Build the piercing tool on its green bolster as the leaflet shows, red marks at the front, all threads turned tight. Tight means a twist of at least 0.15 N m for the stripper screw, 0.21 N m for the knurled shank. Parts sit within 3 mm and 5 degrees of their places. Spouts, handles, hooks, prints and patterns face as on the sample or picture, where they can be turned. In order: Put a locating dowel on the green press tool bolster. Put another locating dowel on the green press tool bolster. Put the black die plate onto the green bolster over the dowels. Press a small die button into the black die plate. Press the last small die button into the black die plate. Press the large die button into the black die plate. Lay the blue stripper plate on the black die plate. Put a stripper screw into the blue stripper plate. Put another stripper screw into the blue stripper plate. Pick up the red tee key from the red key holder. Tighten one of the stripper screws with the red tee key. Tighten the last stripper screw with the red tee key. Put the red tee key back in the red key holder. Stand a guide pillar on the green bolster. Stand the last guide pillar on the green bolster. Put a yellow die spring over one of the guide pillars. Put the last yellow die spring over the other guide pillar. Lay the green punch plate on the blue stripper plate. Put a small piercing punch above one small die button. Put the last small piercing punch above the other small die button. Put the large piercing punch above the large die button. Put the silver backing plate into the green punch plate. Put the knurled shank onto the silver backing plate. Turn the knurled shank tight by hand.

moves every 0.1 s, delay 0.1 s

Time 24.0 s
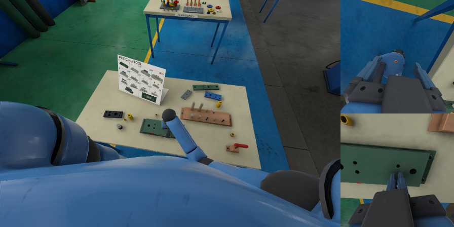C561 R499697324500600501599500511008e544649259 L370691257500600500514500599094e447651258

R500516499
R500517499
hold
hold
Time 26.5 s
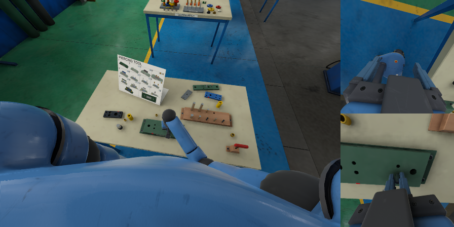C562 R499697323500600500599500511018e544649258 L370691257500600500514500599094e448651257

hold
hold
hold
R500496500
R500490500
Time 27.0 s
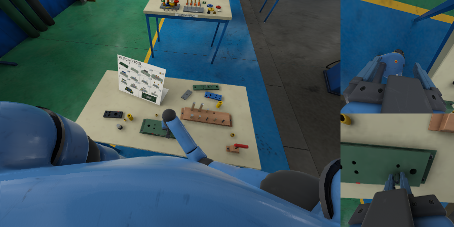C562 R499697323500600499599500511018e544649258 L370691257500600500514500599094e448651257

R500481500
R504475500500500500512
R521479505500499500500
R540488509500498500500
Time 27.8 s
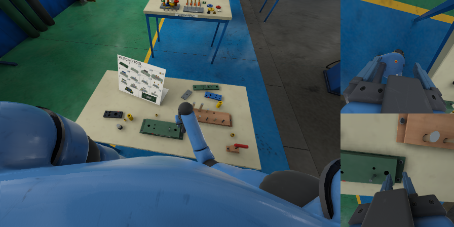C561 R524688329499600500599501514030e550650257 L370691257500600500514500599094e447651257

R558505514500497499500
R558502514500498499500
R558498514500498499500
R558494514501497499500
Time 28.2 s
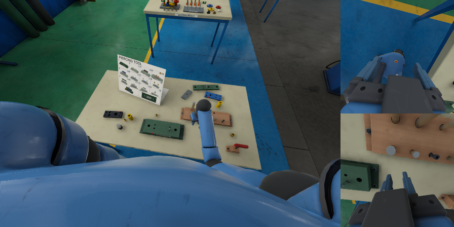C561 R549690335499600499598501518030e555650257 L370691257500600500514500599094e448651257

R558490514
R558489514500498499500
R555492513500497499500
R549496512
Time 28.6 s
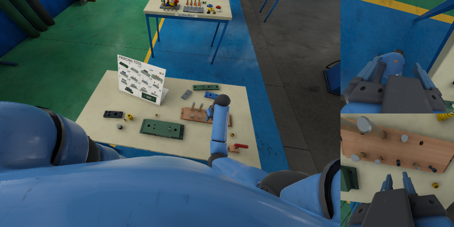C561 R574686341499600500598501522030e560648264 L370691257500600500514500599094e447651257

R534502509500499500500
R518506505
R507505502500499499500
hold
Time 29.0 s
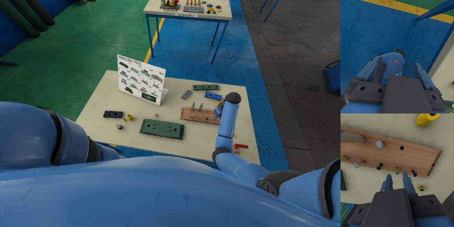C562 R587687344499600500597501523030e565646269 L370691257500600500514500599094e447651257

hold
hold
hold
hold
R500505500
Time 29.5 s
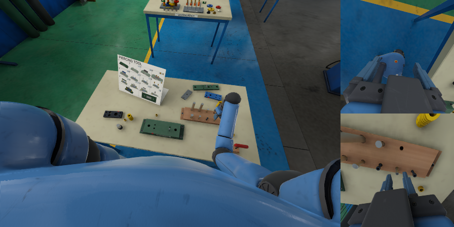C561 R587687344500600500597500524030e565646270 L370691257500600500514500599094e448651257

R500510500
R499516500
R499520500
R499518500
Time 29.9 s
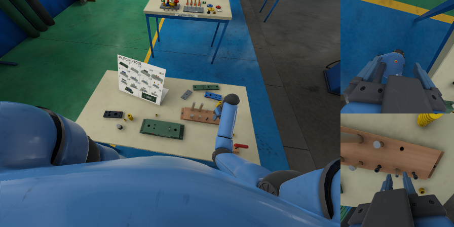C561 R587692344500600500597500524030e565646269 L370691257500600500514500599094e448651257

R500512500500500500470
R500507500
R500503500
hold
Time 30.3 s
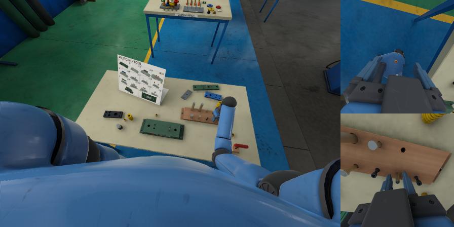C561 R587698344500600499597500524030e565646268 L370691257500600500514500599094e447651257

hold
hold
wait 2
R500496499
R500491499
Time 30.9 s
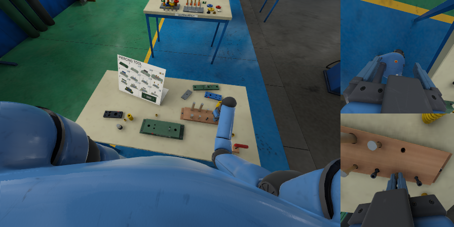C561 R587698344500600500597500524008e565646268 L370691257500600500514500599094e447651257

R499484500
R498477499
R492474496
R483474491500501500500
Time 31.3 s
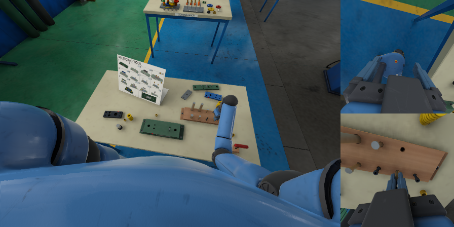C562 R586692344500600499597500524008e564646268 L370691257500600500514500599094e447651257

R469484486
R459496481500501500500
R459503481
R464506483500501501500
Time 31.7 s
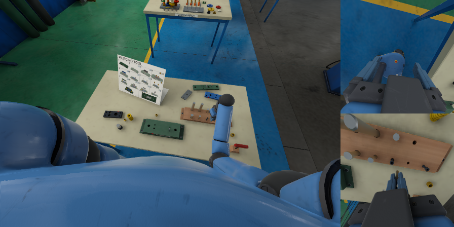C562 R574685338501600500597500523008e560648263 L370691257500600500514500599094e447651257

R474506487
R485504493
R494502497
hold
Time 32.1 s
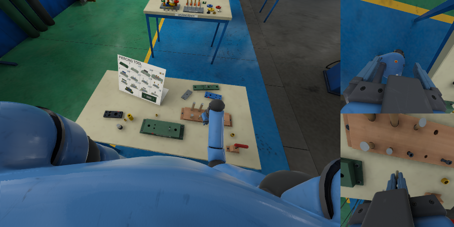C561 R562687333500600500598500522008e558650256 L370691257500600500514500599094e448651257

R500500500500501500500
hold
hold
B500500501
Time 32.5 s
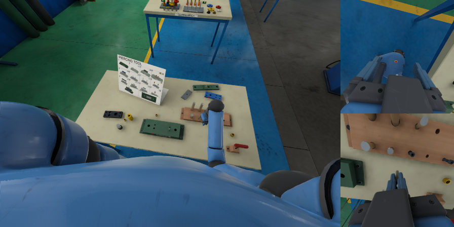C562 R562688332500600500598500521008e557650256 L370691257500600500514500599094e447651257

B497502511
B492505528
B486509545
B484510553
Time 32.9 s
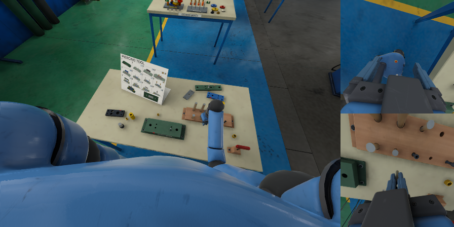C562 R561688332499600500598501521008e556650255 L369690256500600500514500599094e446651256

B484510553
B486508545
B491506530
hold
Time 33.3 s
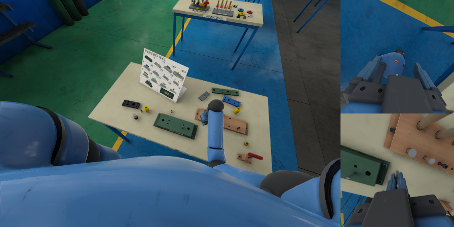C561 R563687333500600500598500521008e559650256 L371691257501600500514500599094e449651258

hold
hold
hold
hold
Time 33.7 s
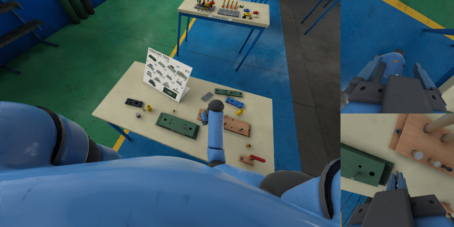C562 R561688332500600500598500521008e557650255 L370691256500600500514500599094e447651256

hold
hold
hold
hold
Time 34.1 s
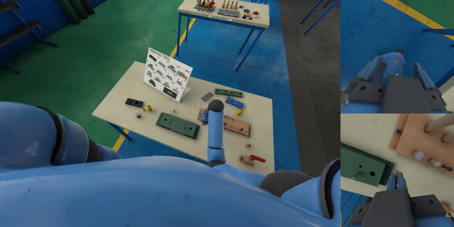C561 R562687333500600500598500521008e558650256 L370691257500600500514500599094e448651257

R496498506
R489495513
R477492522500501500500
R466489530
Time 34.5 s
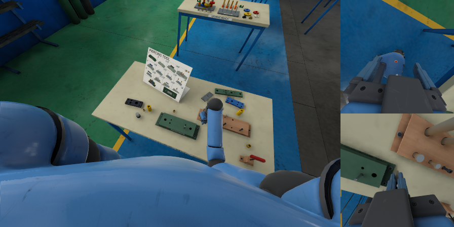C562 R559687335500600500598500521008e557649258 L370691257500600500514500599094e447651257

R456488532500501500500
R450489528
R445492519500502501500
R442496509
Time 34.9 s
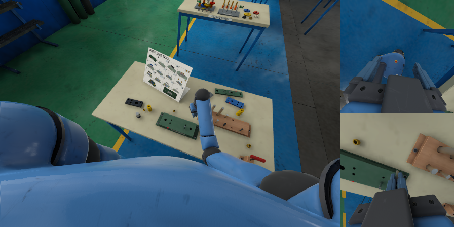C562 R541682348500600499598500519008e552645272 L370691257500600500514500599094e448651257

R441500497501502500500
R442503487
R448505479500501501500
R456507476500501501500
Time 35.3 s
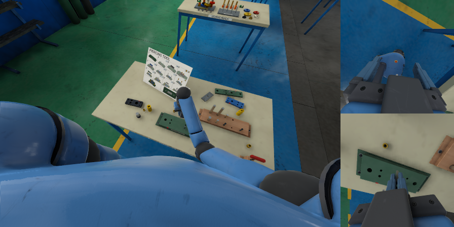C562 R516682348501600500599499517008e543643275 L370691257500600500514500599094e448651257

R470506480500501501500
R483504487
R492502494
hold
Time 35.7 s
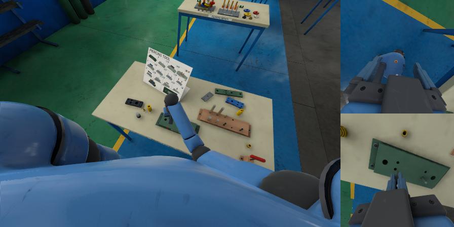C561 R502684340500600500599500515008e539644271 L370691257500600500514500599094e448651257

hold
hold
hold
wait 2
R500504499
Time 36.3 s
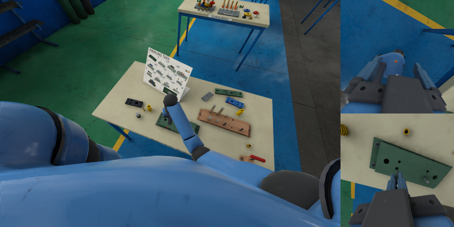C561 R501685339500600500599500515008e539644271 L370691257500600500514500599094e448651257

R499508499
R499512498
R499515498
R500515499
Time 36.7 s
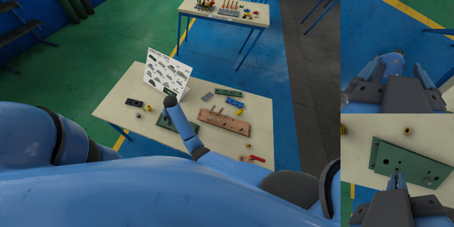C561 R501688339500600500599500515008e539644270 L370691257500600500514500599094e448651257

R500513499
R501508499
hold
hold
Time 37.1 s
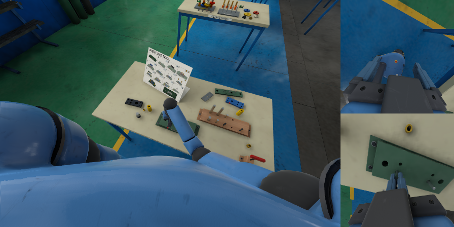C561 R500692339500600500599500515008e540645270 L370691257500600500514500599094e447651257

hold
R500508500
R500513500
R501517499
R501520499
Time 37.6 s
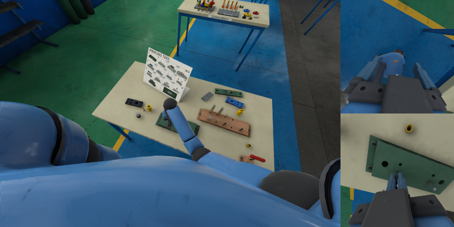C561 R500693339500600500599500515008e540645270 L370691257500600500514500599094e447651257

R501523499
R501522499
R501519499
R501517499
